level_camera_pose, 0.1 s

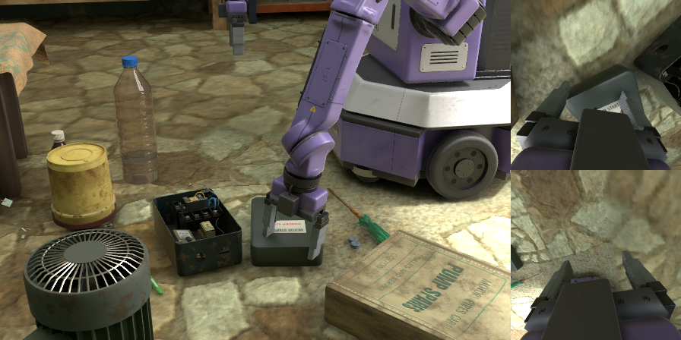R -55 377 1627, 0 100 0, -12 0 99, 94. L 61 610 1008, -13 99 6, -80 -14 58, 94. Camera 661, -1 42 91, 100 1 0
R486594657500600500488500599094 L515653502487599506420486558094

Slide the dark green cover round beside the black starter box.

L515654503489599505417488554094
